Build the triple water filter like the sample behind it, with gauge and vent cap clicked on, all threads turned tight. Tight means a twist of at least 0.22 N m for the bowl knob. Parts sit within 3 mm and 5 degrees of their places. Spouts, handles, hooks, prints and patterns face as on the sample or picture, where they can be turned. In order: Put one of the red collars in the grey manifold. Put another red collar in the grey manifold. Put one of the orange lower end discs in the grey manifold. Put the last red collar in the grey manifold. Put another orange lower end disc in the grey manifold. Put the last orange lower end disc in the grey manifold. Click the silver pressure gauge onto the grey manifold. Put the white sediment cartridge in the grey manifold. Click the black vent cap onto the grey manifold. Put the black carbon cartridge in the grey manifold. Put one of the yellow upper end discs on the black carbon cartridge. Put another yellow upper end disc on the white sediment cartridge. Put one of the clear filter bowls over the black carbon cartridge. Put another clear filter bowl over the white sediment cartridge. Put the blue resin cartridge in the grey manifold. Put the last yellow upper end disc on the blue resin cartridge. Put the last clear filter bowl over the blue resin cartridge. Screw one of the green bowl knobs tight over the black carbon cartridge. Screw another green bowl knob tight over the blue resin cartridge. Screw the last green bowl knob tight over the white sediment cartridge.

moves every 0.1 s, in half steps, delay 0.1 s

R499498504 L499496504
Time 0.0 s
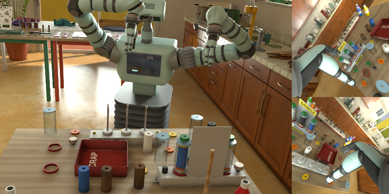C522 R489575580500600500484500401080t513490603i518589604m503590605e421538625 L569577557500600500516500599081t513510603i518411604m503410605e625573614

R497504501 L497504501
R498520499e501516498 L496520499e500512500
R498534499e501530498 L498534499e501528498
R496536499e500538496 L500536500e500540494
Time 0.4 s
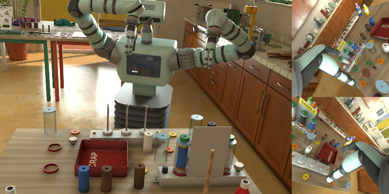C522 R489580580500600500484500401080t513490603i518589604m503590605e421541625 L569583557500600500516500599081t513510603i518411604m503410605e626576614

R497522501e500526500 L499522502e500530496
R499504508 L499502508
R500492513
L498492510
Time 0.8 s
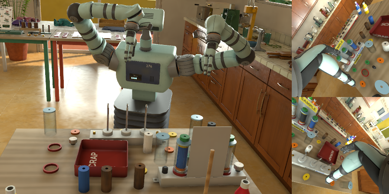C522 R489583580500600500484500401080t513490603i518589604m503590605e421544625 L569585557500600500516500599081t513510603i518411604m503410605e626580615

hold
hold
hold
B494498509
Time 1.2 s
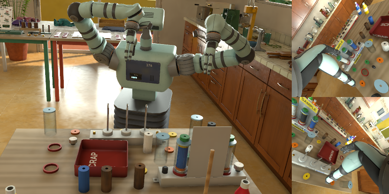C522 R489583580500600500484500401080t513490603i518589604m503590605e421544625 L569585557500600500516500599081t513510603i518411604m503410605e626580615

B483493525
B472487541
B465484553
B460482560
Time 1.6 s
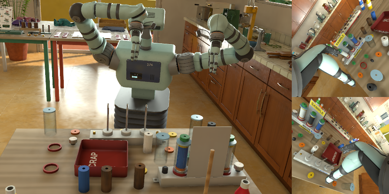C522 R497583590500600500496500400080t513490603i518589604m503590605e424544628 L580585576500600500504500600081t513510603i518411604m503410605e630580641

B460482559
B465484552
B474488540
B485493524
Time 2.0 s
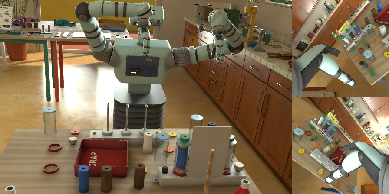C522 R506583607500600500512500401080t513490603i518589604m503590605e429544630 L590585606500600500488500599081t513510603i518411604m503410605e629580676

hold
hold
hold
hold
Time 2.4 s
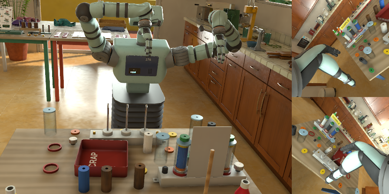C522 R508584606500600501513501401080t513490603i518589604m503590605e429544630 L591586607500600501487499599081t513510603i518411604m503410605e629580679

hold
hold
hold
hold
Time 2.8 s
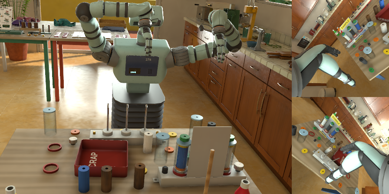C522 R507583607500600500513500401080t513490603i518589604m503590605e429544631 L591585608500600500487500599081t513510603i518411604m503410605e629580679

hold
hold
L496496500
L494494487500504504500
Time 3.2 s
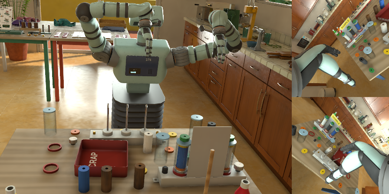C522 R507583607500600500513500401080t513490603i518589604m503590605e429544631 L591585607500600500487500599081t513510603i518411604m503410605e629580679

L489492460501510513500
L483492425502514522500e487510438
L479498396502518529500e479516419
L473506377501518532500e469520407
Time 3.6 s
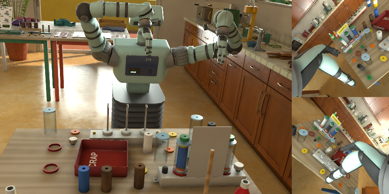C522 R507583607500600500513500401080t513490603i518589604m503590605e429544631 L588585592484599503498496600081t513510603i518411604m503410605e626582666

L471518367499516532500e458524401
L472530370496512528500e453528408
L473540383494508521500e452528422
L475540407494506515500e454524434
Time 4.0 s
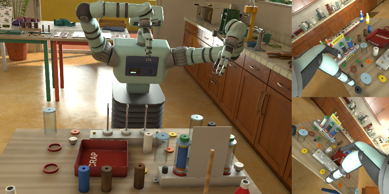C522 R507583607500600500513500401080t513490603i518589604m503590605e429544631 L582591563464593506509497600081t513510603i518411604m503410605e616587646

L480532435496502509500e463518456
L487520465496500505500
L495504490
L497498501
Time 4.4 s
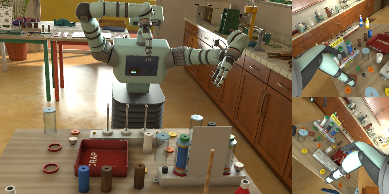C522 R507583607500600500513500401080t513490603i518589604m503590605e429544631 L579597553459591504510500599081t513510603i518411604m503410605e612590640

hold
hold
hold
hold
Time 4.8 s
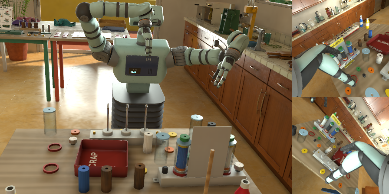C522 R507583607500600500513500401080t513490603i518589604m503590605e429544631 L579596553459591504510500599081t513510603i518411604m503410605e612590640

L497494503
L496494505
L496494505
hold
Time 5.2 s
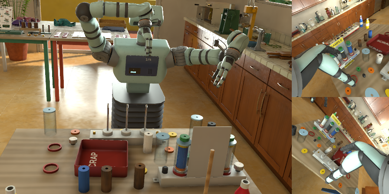C522 R507583607500600500513500401080t513490603i518589604m503590605e429544631 L579596553459591504510500599081t513510603i518411604m503410605e612589640

hold
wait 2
R499500504501500496500
R502502505507502492500e497504497
R508506507511506487500e496504499
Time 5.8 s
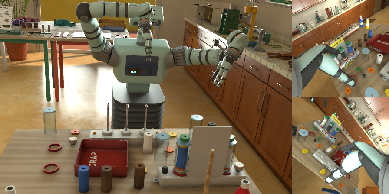C522 R508583607502600502513501401080t513490603i518589604m503590605e429544631 L579596553459591504510500599081t513510603i518411604m503410605e612589640

R513510511517508478500e494506498
R516512515523512472500e488506498
R522510517532516467500e486506497
R526506521539520459500e484508496
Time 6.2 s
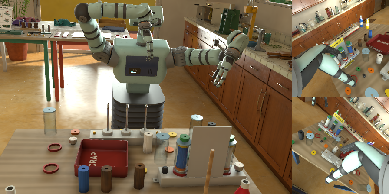C522 R512586610520597516506515401080t513490603i518589604m503590605e426545631 L579596553459591504510500599081t513510603i518411604m503410605e612589640

R533502521546528451500e482508497
R537492520555536446500e480510497
R539478515563544440500e478512496
R541462505571554435500e475512497
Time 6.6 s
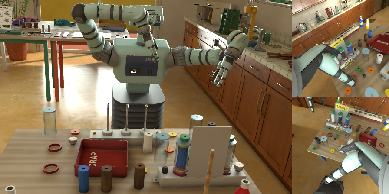C522 R522585615559570540496552414080t513490603i518589604m503590605e422546631 L579596553459591504510500599081t513510603i518411604m503410605e612590640

R538444489584564431500e475512499
R530426466596572427500e473514498
R514414439608580423500e473516498
R494410412617584420500e472516500
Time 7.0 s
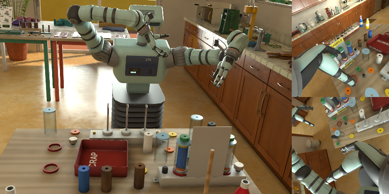C522 R531570609598502522505595469080t513490603i518589604m503590605e416549631 L579596553459591504510500599081t513510603i518411604m503410605e612589640

R469418388623586416500e472516500
R440434369628586414500
R410456358631584408500
R385482357627584400500
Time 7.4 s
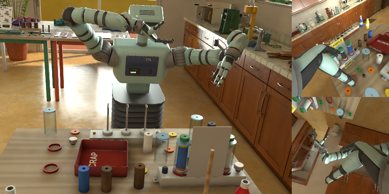C522 R522553580569464438566567535080t513490603i518589604m503590605e410551632 L579596553459591504510500599081t513510603i518411604m503410605e612590640

R364510366622584396500e474518501
R357534387613582393500e478514502
R359544413601580390500e482512504
R366550437587576392500e484510503
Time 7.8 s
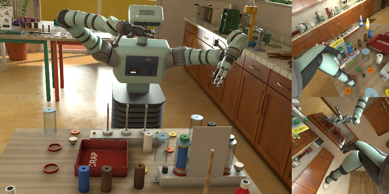C522 R491559550503518402596472497080t513490603i518589604m503590605e404555634 L579596553459591504510500599081t513510603i518411604m503410605e612589640

R375554457576576394500e487510501
R384556474564576398500e489508502
R393558488554576407500e491508501
R402554500545576414500e493506502
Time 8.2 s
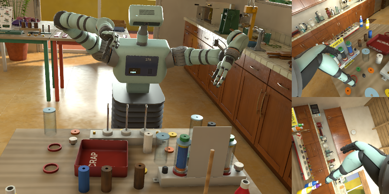C522 R463574541492573432532438429080t513490603i518589604m503590605e400557635 L579596553459591504510500599081t513510603i518411604m503410605e612589640

R411552509539574425500e494508500
R423548516533570435500
R432544522525566443500
R441538525522560453500
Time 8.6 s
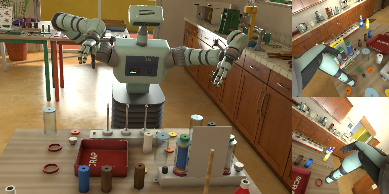C522 R445587544509590457458464417080t513490603i518589604m503590605e397559636 L579596553459591504510500599081t513510603i518411604m503410605e612590640

R450530524518554462500
R459524523516548470500e500504496
R468520522513538477500e498506493
R476514519510530485500e500504496
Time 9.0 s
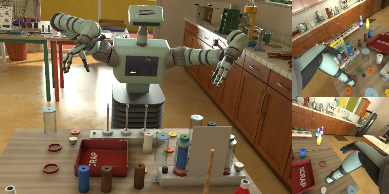C522 R435594549519591464422492438080t513490603i518589604m503590605e396559637 L579596553459591504510500599081t513510603i518411604m503410605e612589640

R482508513506522489500
R490504509504512495500
R496500505501504498500
hold
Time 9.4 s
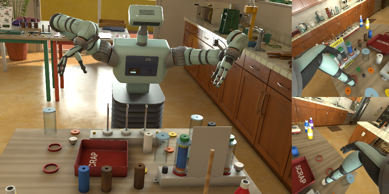C522 R432596551520591465414500449080t513490603i518589604m503590605e395560637 L579596553459591504510500599081t513510603i518411604m503410605e612589640

R501496503500500500500
hold
R499498502t500501501i500499501m500498500 L499500502t500499500i500501500m500502500
R493516497500502500500t500505501i500495501m500495500 L498516499t500495501i500505501m500505500
R486538493498506499500t500504501i500495501m500495500 L496538492t500496501i500505501
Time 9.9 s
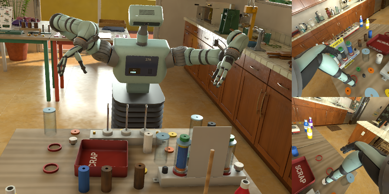C522 R432597551520591465414500450080t513490604i518588605m503589605e395560637 L579597553459591504510500599081t513510603i518412605m503411605e612590640

R479562488496508499500t500505501i500496500m500495500 L497564486501502503500t500495501i500505501m500505500
R474582484496510499500i500500499 L496582483500502504500t500491501i500505501m500502500
R470592482496510499500i500502499m500498500 L496592482500502504500t500498500i500501500
R472592483496510499500i500503498 L496594483500502504500t500495501i500503500m500502500
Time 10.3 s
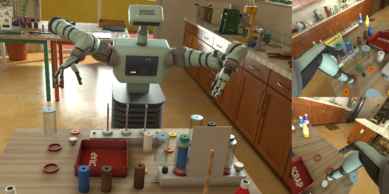C522 R427613547519590462410500456073t513496605i517579607m503583605e394566633 L578613550457590505511500599072t513502605i518418606m504416605e613600639

R473592486496512499500i500503498m500499500 L496594483500502504500t500502500i500499500m500501500
R473592486496512499500i500503498 L496594483499502504500i500499500m500501500
R474592484494510498500t500505501i500505499m500498500 L495594485499502504500
R474594484494510498500t500501500i500507498m500499500 L497594486500502504500
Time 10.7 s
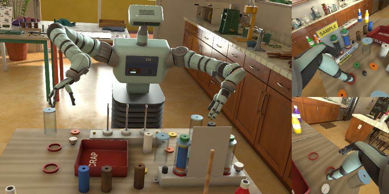C522 R421635542516589458407500464072t513496605i517579607m503582605e394573627 L577635545455589506513500599072t513502605i518418606m504417605e611612637

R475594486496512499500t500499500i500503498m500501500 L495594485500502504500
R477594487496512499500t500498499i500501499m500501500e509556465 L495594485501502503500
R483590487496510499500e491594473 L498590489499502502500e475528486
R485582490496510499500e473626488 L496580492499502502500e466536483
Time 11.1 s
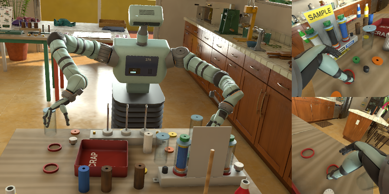C522 R415659538513588454404500472071t513497605i517580607m503582605e395588620 L576659541452587508515500599073t513503605i518418606m504417605e606622634

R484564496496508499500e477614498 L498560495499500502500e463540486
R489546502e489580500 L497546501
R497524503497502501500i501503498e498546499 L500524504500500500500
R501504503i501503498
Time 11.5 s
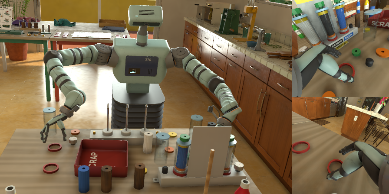C522 R413671537512587452403500476071t513497604i517579607m503582605e391606621 L576670540451587508516500599073t513503605i518418606m504417605e602628633

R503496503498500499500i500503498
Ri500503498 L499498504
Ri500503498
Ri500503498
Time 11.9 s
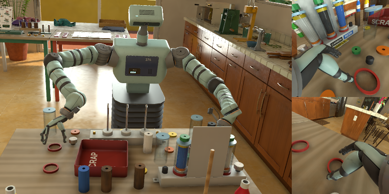C522 R413671537512587451403500477071t513497604i517579607m503582605e391606621 L576670540451587508516500599073t513503605i518418606m504417605e601628633

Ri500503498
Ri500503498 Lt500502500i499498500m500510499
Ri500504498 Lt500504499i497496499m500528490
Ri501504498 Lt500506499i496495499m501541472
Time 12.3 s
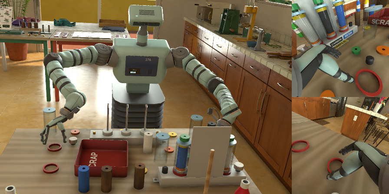C522 R413671537512587451403500477071t513497604i517578607m503582605e391606621 L576670540451587508516500599070t513505605i517416605m504429603e601628633

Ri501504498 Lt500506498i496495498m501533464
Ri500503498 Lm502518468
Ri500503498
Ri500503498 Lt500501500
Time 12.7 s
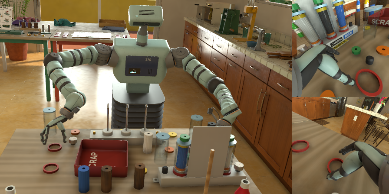C522 R413671537512587451403500477071t513497604i517578607m503582605e391606621 L576670540451587508516500599061t513510603i513411604m505462565e601628633

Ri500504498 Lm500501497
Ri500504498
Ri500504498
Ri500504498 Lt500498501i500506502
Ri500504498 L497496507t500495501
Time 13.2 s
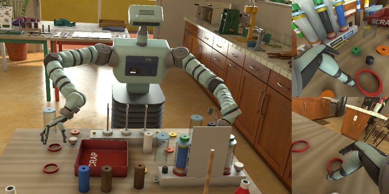C522 R413671537512587451403500477071t513497604i517579607m503582605e391606621 L576670540451587508516500599061t513511603i513411604m505463562e601628633

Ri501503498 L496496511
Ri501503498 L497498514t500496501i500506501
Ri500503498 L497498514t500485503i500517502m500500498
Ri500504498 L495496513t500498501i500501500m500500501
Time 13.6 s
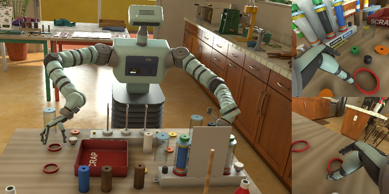C522 R413671537512587451403500477071t513497604i518578607m503582605e391606621 L575671542451587508516500599052t513506604i513419606m505463562e604629635

Ri500504498 L493498514t500502499i500495499m500500501
Ri500504498 L494498515t500506498m500500501
Ri500504498 L495496513
Ri500503498 L496496511
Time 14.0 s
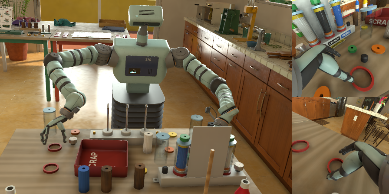C522 R413671537512587451403500477071t513497604i517579607m503582605e391606621 L574671544451587508516500599051t513504605i513418605m505463562e606629637

Ri500503498 L495498513
Ri500503498 L495498513
Ri501504498 L495496513
Ri501504498 L495498513
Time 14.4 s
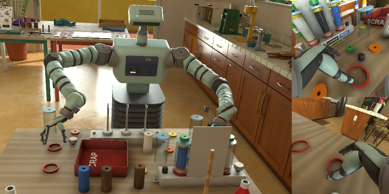C522 R413671537512587451403500477071t513497604i517578607m503582605e391606621 L573671546451587508516500599052t513505604i513417605m505463562e608629639

Ri501504498 L495498513
Ri500504498 L495498513
Ri500504498 L495498513
Ri500503498 L495498513
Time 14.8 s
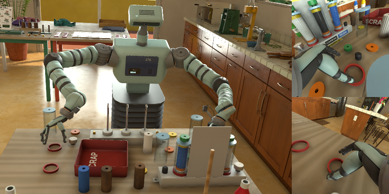C522 R413671537512587451403500477071t513497604i518579607m503582605e391606621 L572671549451587508516500599052t513505604i513417605m505463562e610630641

Ri500503498 L495498513
Ri500503498 L496498511
Ri500504498 L496496511
Ri500504498 L495498513
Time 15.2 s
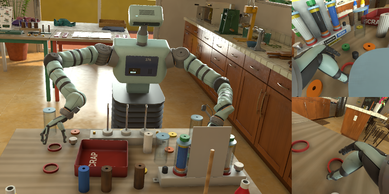C522 R413671537512587451403500477071t513497604i517578607m503582605e391606621 L570671551451587508516500599052t513505604i513417605m505463562e612630642

Ri500504498 L495498513
Ri500504498 L495496513
Ri500503498 L493496512
Ri500503498 L496498511
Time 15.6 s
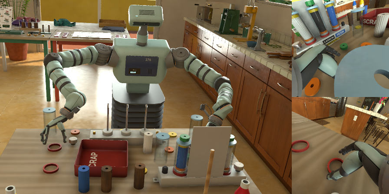C522 R413671537512587451403500477071t513497604i517579607m503582605e391606621 L569672553451587508516500599052t513505604i513417605m505463562e613630644

Ri500503498 L496500509
Ri501504498 L498504506
Ri501504498 L499508504
Ri501504498 L501508503
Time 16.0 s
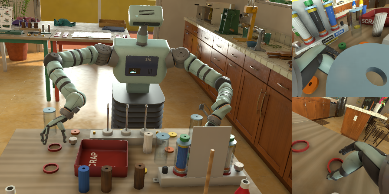C522 R413671537512587451403500477071t513497604i517578607m503582605e391606621 L569673554451587508516500599052t513504604i513417605m505463562e614631645

Ri500504498 L501506503
Ri500504498 L499506502
Ri500503498 L499508502
Ri500503498 L501508503
